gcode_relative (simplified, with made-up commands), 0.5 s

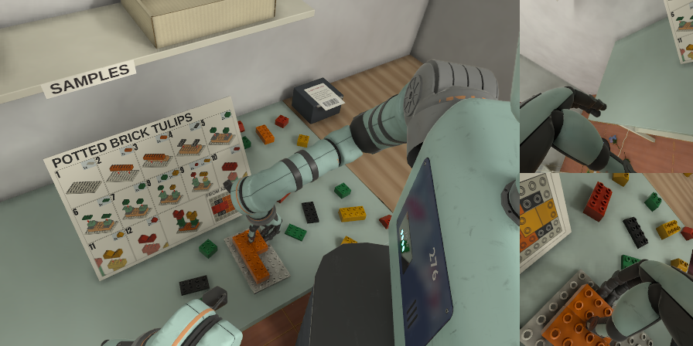R 279 -279 789, 29 21 -93, -74 -57 -36, 22, tips 12 21 104, 20 55 105, 5 56 104. L 385 123 1060, 0 0 -100, -100 0 0, 81, tips 13 10 103, 18 -89 104, 3 -90 105. Base. Camera 226 253 1630, 7 -66 -75, -99 -16 4

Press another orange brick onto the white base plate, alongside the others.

T1 G91 G1 X-1.1 Y0.4 Z-7.3 A0.0 B0.0 C0.0 S7.2
T1 M100 (thumb) -1.0 -9.1 3.5
T1 M100 (index) 0.8 4.5 2.1
T1 M100 (middle) 0.0 3.8 1.9
T2 G91 G1 X-1.5 Y0.7 Z0.4 A-0.1 B-0.1 C0.0 S80.6
